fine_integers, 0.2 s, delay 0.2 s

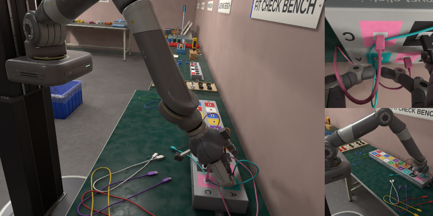R 771 -186 832, 59 17 -79, -16 98 9, 8, tips 0 -19 160, 30 96 175, 0 13 161, -30 95 176. Base. Camera 689 -799 1280, -20 90 -39, 97 24 6
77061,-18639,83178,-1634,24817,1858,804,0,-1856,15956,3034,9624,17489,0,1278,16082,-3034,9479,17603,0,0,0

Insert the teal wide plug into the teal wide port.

77169,-18627,82668,-1680,24772,1760,0,0,14,14726,3034,9406,17598,0,-1411,14263,-3034,9483,17598,-2,1,2
